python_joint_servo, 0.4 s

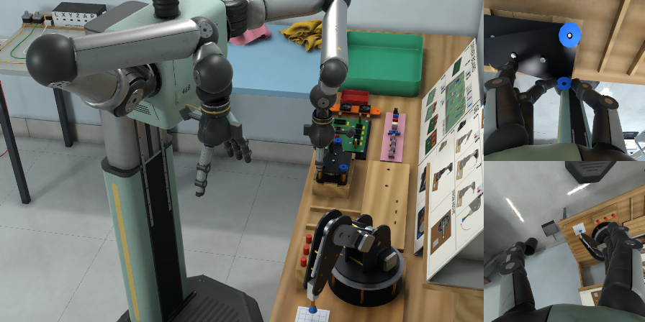R joints 159 51 -131 125 -83 40 61, 399 -295 456, 1 -1 -100, 0 100 -1, 126, tips 0 -75 145, 23 74 147, 0 74 147, -23 74 147. L joints 86 63 -116 128 -68 -19 -98, 346 291 94, -1 1 -100, 35 -94 -1, 19, tips 0 19 145, 23 -78 145, 0 -18 146, -23 -85 143. Torso joints 798. Camera 1134 -1301 1353, -46 68 -57, 84 54 -4
right.servo_j([2.767, 0.894, -2.292, 2.183, -1.456, 0.699, 1.065])
right.gripper.move(0.126)
right.move_thumb(0.000, -0.075, 0.145)
right.move_index(0.023, 0.074, 0.147)
right.move_middle(0.000, 0.074, 0.147)
right.move_ring(-0.023, 0.074, 0.147)
left.servo_j([1.505, 1.093, -2.028, 2.236, -1.179, -0.329, -1.702])
left.gripper.move(0.019)
left.move_thumb(0.000, 0.019, 0.145)
left.move_index(0.023, -0.078, 0.145)
left.move_middle(0.000, -0.018, 0.146)
left.move_ring(-0.023, -0.085, 0.143)
torso.move(0.798)

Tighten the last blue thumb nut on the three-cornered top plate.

right.servo_j([2.766, 0.893, -2.292, 2.182, -1.456, 0.699, 1.065])
left.servo_j([1.506, 1.090, -2.028, 2.237, -1.182, -0.337, -1.710])
left.gripper.move(0.023)
left.move_thumb(0.000, 0.022, 0.145)
left.move_index(0.023, -0.077, 0.145)
left.move_middle(0.000, -0.020, 0.146)
left.move_ring(-0.023, -0.086, 0.142)
